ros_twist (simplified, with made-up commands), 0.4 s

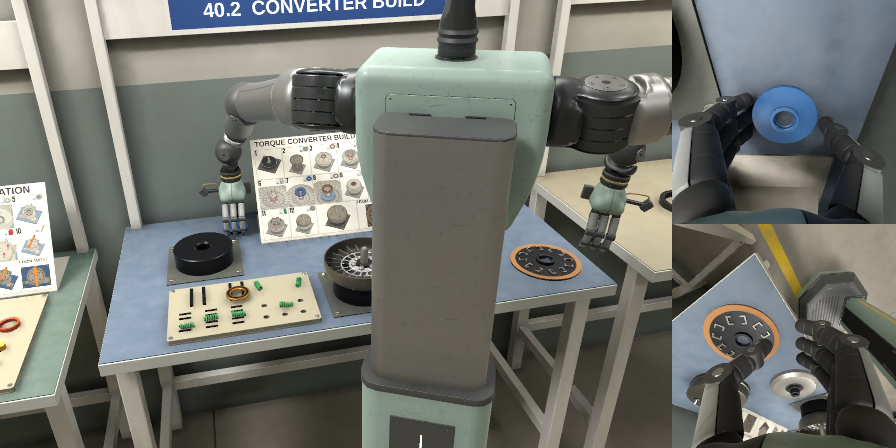R 400 -329 123, -3 14 -99, -100 -1 3, 27, tips 0 -23 145, 23 22 146, 0 21 146, -23 22 146. L 507 647 3, -2 0 -100, 93 37 -1, 77, tips 0 50 145, 23 -43 147, 0 -45 147, -23 -46 146. Base. Camera -942 -60 827, 85 23 -47, 25 -97 -2

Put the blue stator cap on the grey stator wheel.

right_twist: {linear: {x: 0.000, y: 0.000, z: 0.000}, angular: {x: 0.00, y: 0.00, z: 0.00}}
right_gripper: {position: 0.027}
right_thumb: {thumb_x: 0.000, thumb_y: 0.000, thumb_z: 0.000}
right_index: {index_x: 0.000, index_y: 0.000, index_z: 0.000}
right_middle: {middle_x: 0.000, middle_y: 0.000, middle_z: 0.000}
right_ring: {ring_x: 0.000, ring_y: 0.000, ring_z: 0.000}
left_twist: {linear: {x: 0.000, y: 0.000, z: 0.000}, angular: {x: 0.00, y: 0.00, z: 0.00}}
left_gripper: {position: 0.072}
left_thumb: {thumb_x: 0.000, thumb_y: 0.003, thumb_z: -0.003}
left_index: {index_x: 0.000, index_y: 0.012, index_z: 0.000}
left_middle: {middle_x: 0.000, middle_y: 0.003, middle_z: 0.000}
left_ring: {ring_x: 0.000, ring_y: 0.019, ring_z: -0.001}
cmd_vel: {linear: {x: 0.000, y: 0.000}, angular: {z: 0.000}}
